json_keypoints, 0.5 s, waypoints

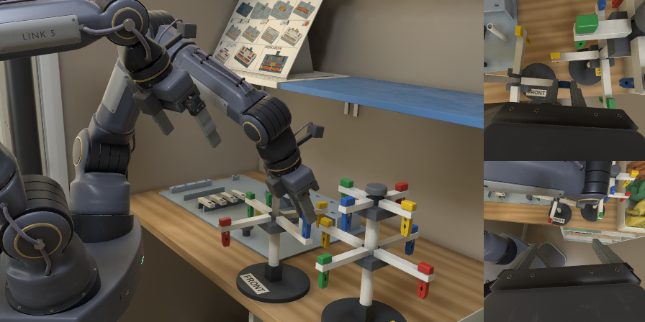R 308 -135 405, 38 41 -83, 73 -68 0, 110. L 525 -26 220, 39 25 -89, 46 -89 -5, 23. Base. Camera 405 -973 597, -1 96 -28, 100 1 2
{"right": {"points": [262.5, -183.2, 504.9, 260.2, -90.1, 405.2, 355.1, -179.0, 404.7]}, "left": {"points": [478.9, -56.7, 326.4, 534.9, -45.4, 218.8, 515.3, -7.4, 221.1]}, "base": [0.0, 0.0, 0.000]}

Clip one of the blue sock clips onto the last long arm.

{"right": {"points": [262.5, -183.2, 504.9, 260.3, -90.1, 405.1, 355.1, -179.0, 404.7]}, "left": {"points": [478.4, -54.9, 298.8, 532.6, -40.2, 191.3, 516.7, -9.2, 193.2]}, "base": [0.1, -0.1, 0.000]}
